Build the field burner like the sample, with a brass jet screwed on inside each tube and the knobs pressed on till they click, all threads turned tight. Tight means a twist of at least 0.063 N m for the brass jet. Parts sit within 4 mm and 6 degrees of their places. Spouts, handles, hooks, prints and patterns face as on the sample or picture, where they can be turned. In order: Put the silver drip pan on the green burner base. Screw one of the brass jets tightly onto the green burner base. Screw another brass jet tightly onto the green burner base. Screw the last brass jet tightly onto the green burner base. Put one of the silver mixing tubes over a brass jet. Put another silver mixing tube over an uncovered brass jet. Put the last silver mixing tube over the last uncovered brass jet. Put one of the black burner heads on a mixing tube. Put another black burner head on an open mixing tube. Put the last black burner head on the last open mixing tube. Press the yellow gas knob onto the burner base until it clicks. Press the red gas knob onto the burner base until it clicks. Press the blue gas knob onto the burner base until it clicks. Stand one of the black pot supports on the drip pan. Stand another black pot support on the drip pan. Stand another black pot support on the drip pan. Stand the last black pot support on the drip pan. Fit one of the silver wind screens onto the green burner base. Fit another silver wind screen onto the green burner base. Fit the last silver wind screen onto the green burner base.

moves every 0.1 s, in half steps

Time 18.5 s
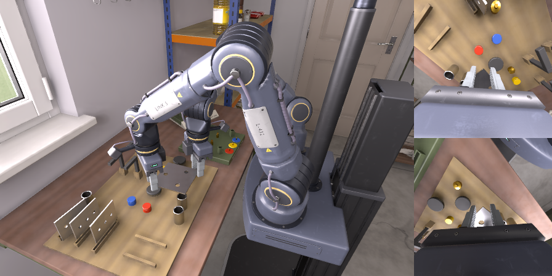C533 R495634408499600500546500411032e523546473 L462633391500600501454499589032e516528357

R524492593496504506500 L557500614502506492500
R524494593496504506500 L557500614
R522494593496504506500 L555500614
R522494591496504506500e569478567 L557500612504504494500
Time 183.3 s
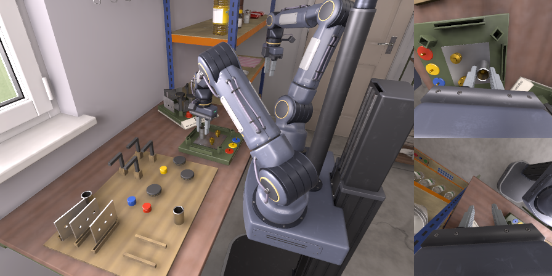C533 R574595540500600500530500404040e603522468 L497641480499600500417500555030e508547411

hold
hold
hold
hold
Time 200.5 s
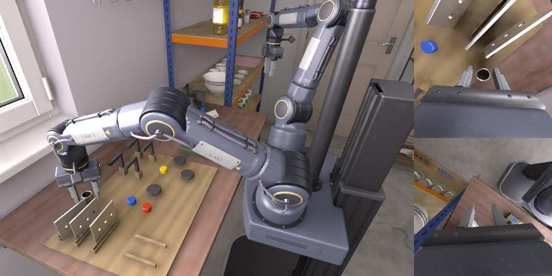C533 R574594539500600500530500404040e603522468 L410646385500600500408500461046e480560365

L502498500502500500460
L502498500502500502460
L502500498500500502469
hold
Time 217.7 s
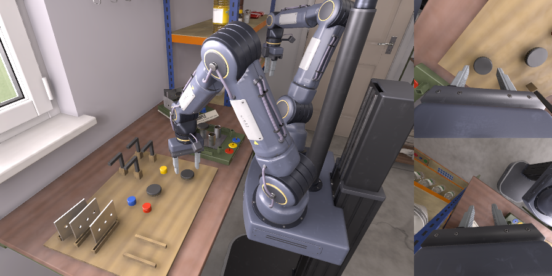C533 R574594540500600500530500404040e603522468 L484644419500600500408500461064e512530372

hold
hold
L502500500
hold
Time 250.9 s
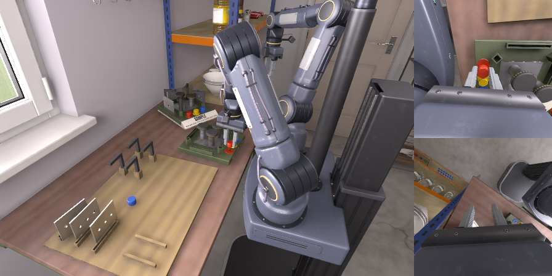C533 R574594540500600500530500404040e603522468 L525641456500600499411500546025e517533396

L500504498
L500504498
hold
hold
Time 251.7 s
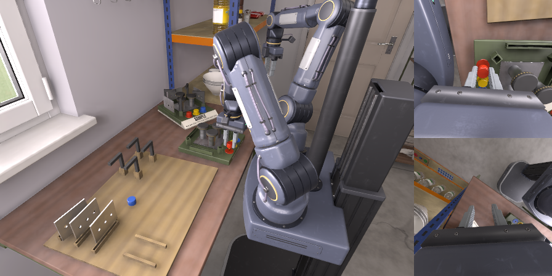C533 R574595540500600500530500404040e603522468 L525642456500600499411500546025e517533397

hold
hold
L502498496
hold
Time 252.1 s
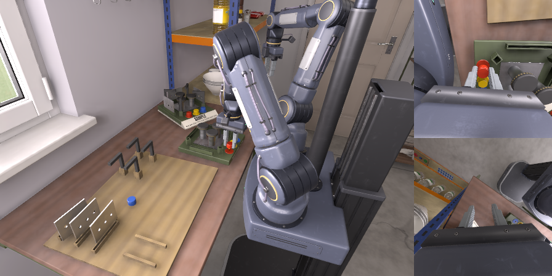C533 R574595540500600500530500404040e603522468 L525642456500600499411500546025e517533396

hold
L500502498
L500506496502500500500
L500510496
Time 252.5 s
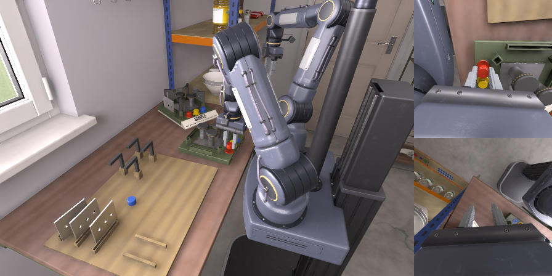C533 R574595540500600500530500404040e603522468 L525643455500600500411500546025e517533397

L500510496
L500510498
L502512498
L502512496
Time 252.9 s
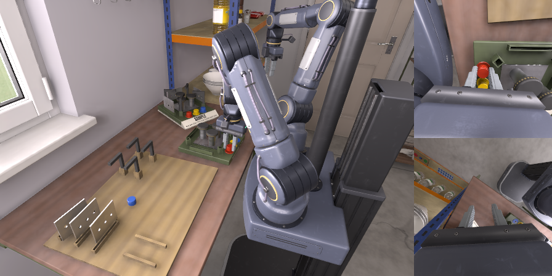C533 R574595540500600500530500404040e603522468 L525646455500600500411500546025e517534398

L502508496
L502504496
hold
hold
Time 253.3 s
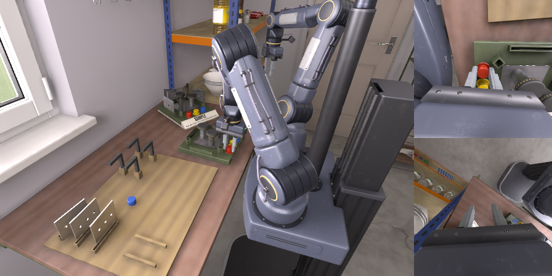C533 R574595540500600500530500404040e603522468 L525647455500600501411500546025e517534399

L502500496
L502506496
L502512496
L502516496
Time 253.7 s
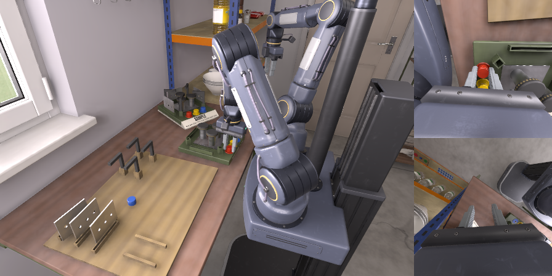C533 R574594540500600500530500404040e603522468 L525647455499600501411499546025e517534399

L502520496
L502524496
hold
L502524494
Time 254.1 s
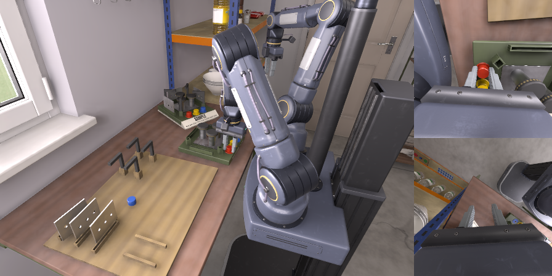C533 R574595540500600500530500404040e603522468 L525647456499600501411499546026e517534399

hold
hold
L502522494
hold
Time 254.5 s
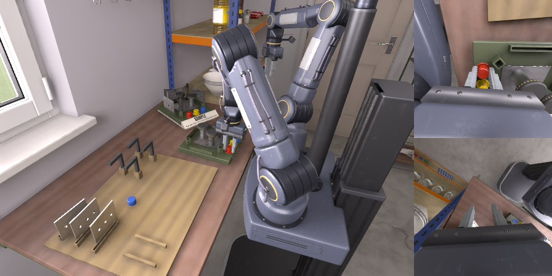C533 R574595540500600500530500404040e603522468 L525648456500600501411499546026e516535399

hold
L500504496
L502510496
L502508494
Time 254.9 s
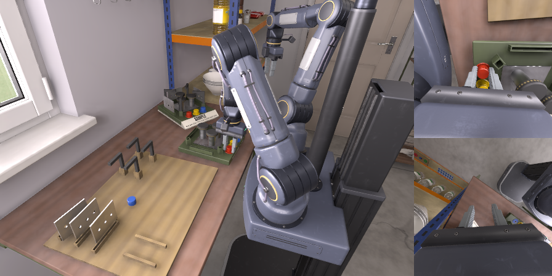C533 R574594540500600500530500404040e603522468 L525648456500600501411499546025e516535399

L502506494498500500510
L502506494498500498508
hold
hold
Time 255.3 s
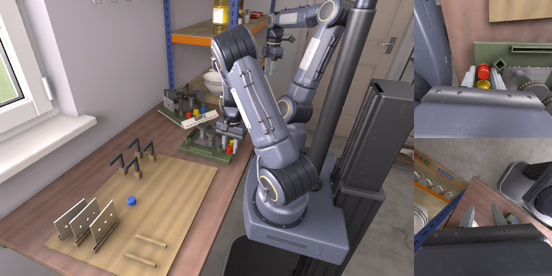C533 R574594540500600500530500404040e603522468 L525648455500600500411500546034e516535399

L500500498
L500484498
L498464496
L490442490502494500500
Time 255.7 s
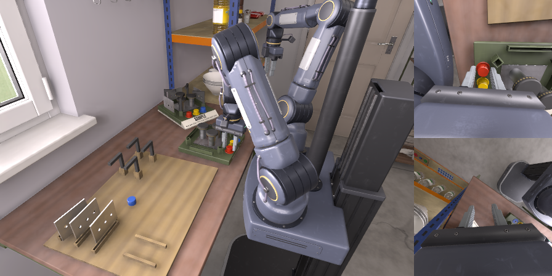C533 R574594540500600500530500404040e603522468 L524643455500600500411500545033e516534397

L479434481502488500500
L456448462500486500500
L436472447500486500500
L421494435500484500500
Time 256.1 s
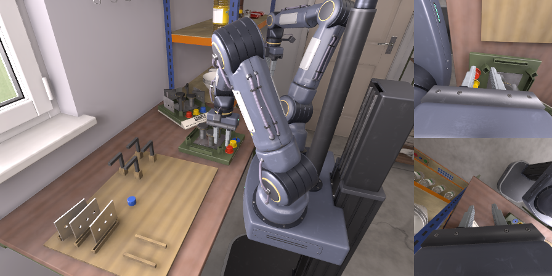C533 R574594540500600500530500404040e603522468 L514634446501600501407500536033e516529384

L417502432500484500508
L413506428498486500500
L413506428498486502500
L415506432500486502500
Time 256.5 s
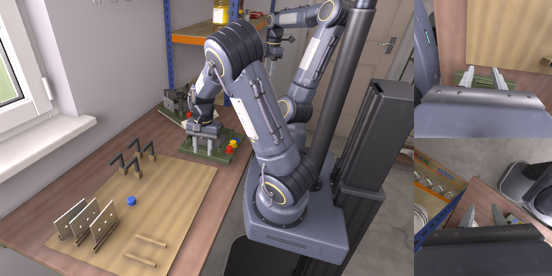C533 R574594540500600500530500404040e603522468 L496635432500600500403500525041e513529373

L413504430500486500500
L411504428500486500500
L415506430500484502500
L415506430500484502500
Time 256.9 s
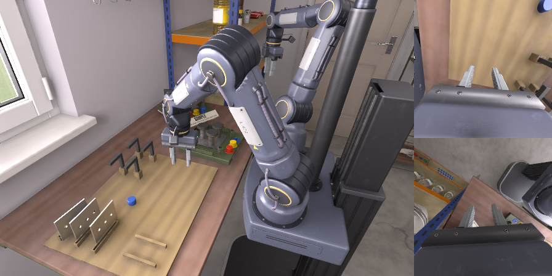C533 R574594540500600500530500404040e603522468 L477637417500600501401500514041e511530364

L413504430500486500500
L415504432500486500500
L413506430500486502500
L415506430498486502500
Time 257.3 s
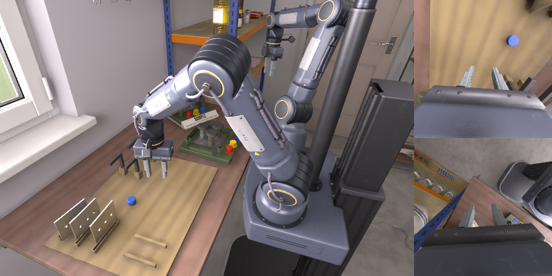C533 R574594540500600500530500404040e603522468 L459638402500600501400500504041e506533359

L417504432498484500500
L423506437500486500500
L436508447500488502500
L460518466500490502500
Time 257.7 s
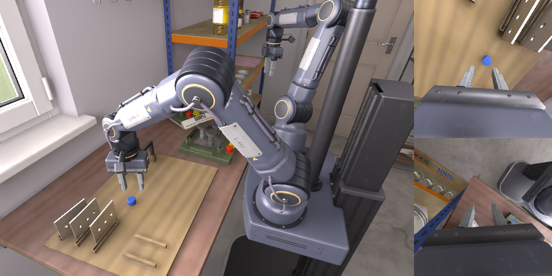C533 R574594539500600500530500404040e603522468 L443640389500600500400500494041e500538356

L481526483
L492524492500496500500
L498514498
L502506500
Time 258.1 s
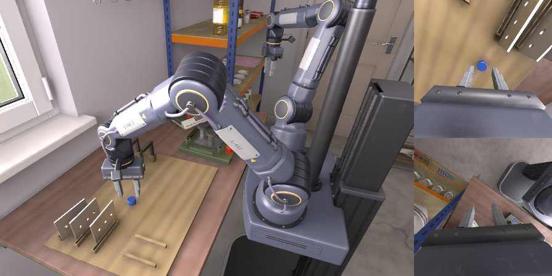C533 R574594539500600500530500404040e603522468 L442644388500600500400501492041e497540356

hold
L502500500
hold
hold
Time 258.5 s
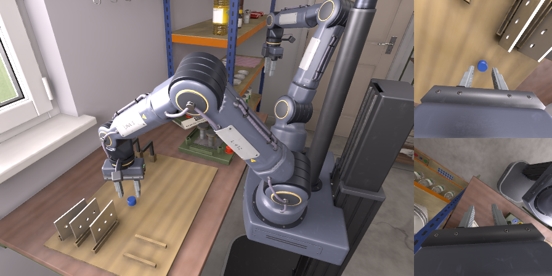C533 R574594540500600500530500404040e603522468 L442645388500600500400500492041e497540356

hold
hold
hold
L502498500
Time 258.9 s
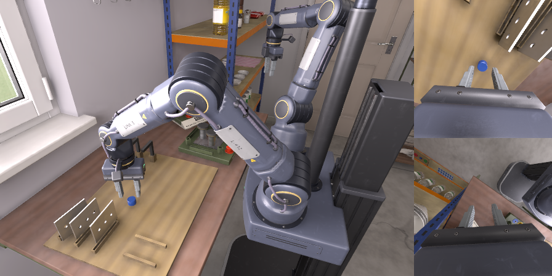C533 R574594540500600500530500404040e603522468 L442645388500600500400500492041e497540356

hold
hold
L502500500
hold
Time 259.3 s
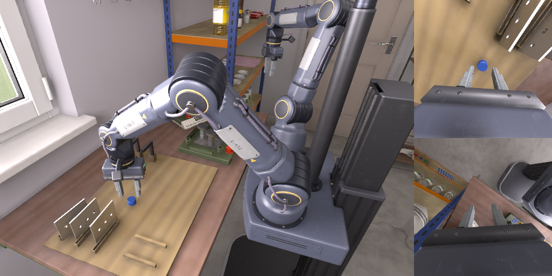C533 R574594540500600500530500404040e603522468 L442645388500600500400500492041e497540356

L502502500
L504510500
L504520498
L502528498
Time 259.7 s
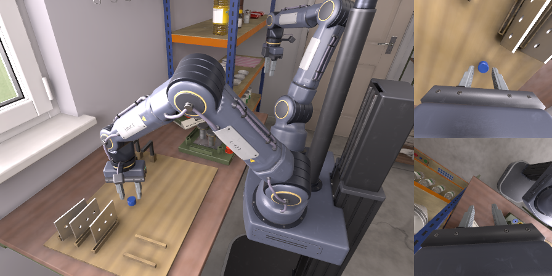C533 R574594540500600500530500404040e603522468 L442648388500600500400500492041e496541357

L502528498
L502520498
L502510498
L502504498
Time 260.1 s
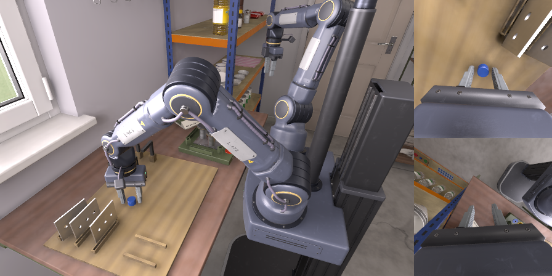C533 R574594540500600500530500404040e603522468 L442652388500600500400500492041e494543357

hold
hold
L502500500500500502460
hold
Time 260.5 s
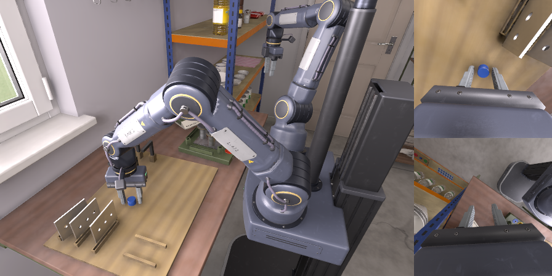C533 R574594540500600500530500404040e603522468 L442652388500600500400500492041e494543357

hold
hold
hold
hold
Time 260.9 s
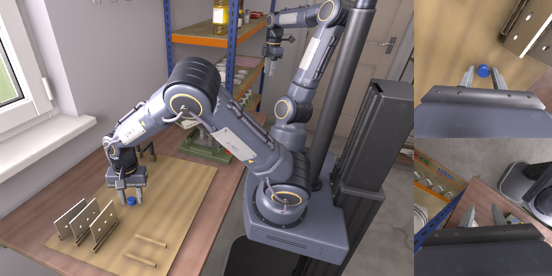C533 R574594540500600500530500404040e603522468 L442652388500600500400500492033e494543357

hold
hold
L502496498
L502482500
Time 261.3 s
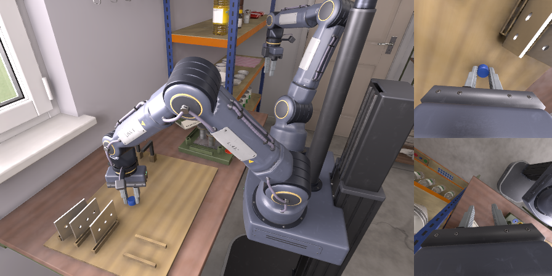C533 R574594540500600500530500404040e603522468 L442652388500600500400500492025e494543357

L506468504
L521466519
L542472536
L560474553500498500500
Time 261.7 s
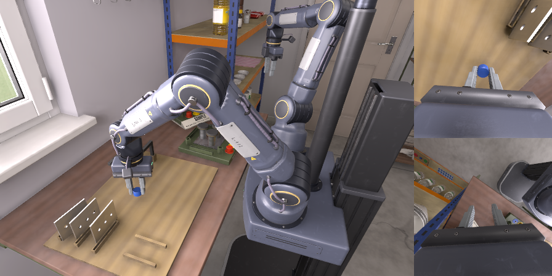C533 R574594539500600500530500404040e603522468 L448645394499600500400499492025e499539358

L573476565
L577478573500498498500
L577480573500498498500
L579480571
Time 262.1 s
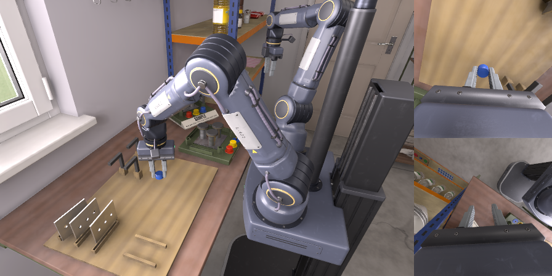C533 R574594540500600500530500404040e603522468 L464641409500600500400500490025e505534363

L579478571500498500500
L579478573
L579478573500498500500
L579480571
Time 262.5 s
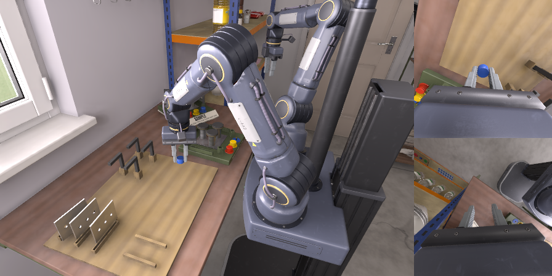C533 R574594540500600500530500404040e603522468 L480636425499600499401499489025e510530370

L577480569502498498500
L579480571502498498500
L577478571500498500500
L577478571500498500500
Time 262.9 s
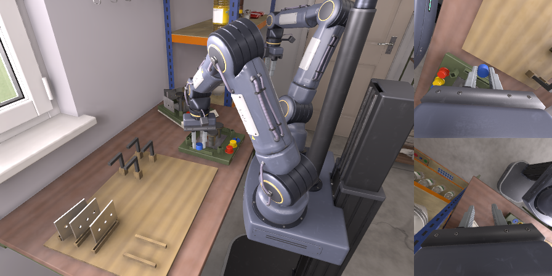C533 R574594540500600500530500404040e603522468 L496632441500600500401499487025e515529378

L577480571
L579480571502498500500
L579478573
L579478573500498500500
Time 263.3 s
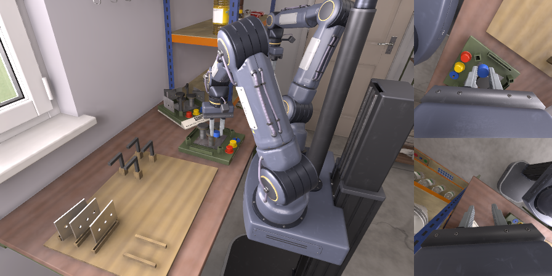C533 R574594540500600500530500404040e603522468 L513628457499600500401499486025e520529388

L577480571
L579484569502498500500
L577492567502498500500
L565516557
